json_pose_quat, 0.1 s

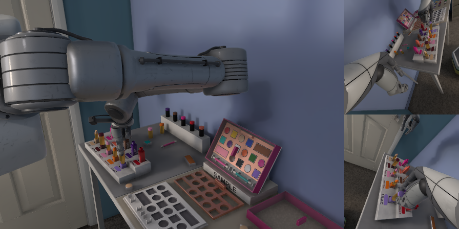R 439 104 95, 0 -1 -100, 56 83 0, 6, tips 16 34 134, 17 64 135, 7 48 68, -11 47 60. L 524 501 161, 0 0 -100, -56 83 0, 14, tips 15 -29 135, 17 -73 135, 7 -47 80, -11 -43 71. Camera -79 -683 614, 64 66 -39, 71 -71 -3
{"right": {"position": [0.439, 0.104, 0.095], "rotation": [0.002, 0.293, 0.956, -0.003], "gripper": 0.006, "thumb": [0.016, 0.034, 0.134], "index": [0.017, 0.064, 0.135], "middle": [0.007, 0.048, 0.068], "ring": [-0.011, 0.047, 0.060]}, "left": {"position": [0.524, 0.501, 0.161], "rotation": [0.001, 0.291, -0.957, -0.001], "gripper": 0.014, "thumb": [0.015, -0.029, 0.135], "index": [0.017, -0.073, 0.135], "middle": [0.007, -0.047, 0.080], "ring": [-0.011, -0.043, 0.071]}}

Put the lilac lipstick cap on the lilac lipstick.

{"right": {"position": [0.438, 0.103, 0.095], "gripper": 0.000, "thumb": [0.017, 0.050, 0.128], "index": [0.020, 0.049, 0.129]}, "left": {"index": [0.016, -0.073, 0.135]}}
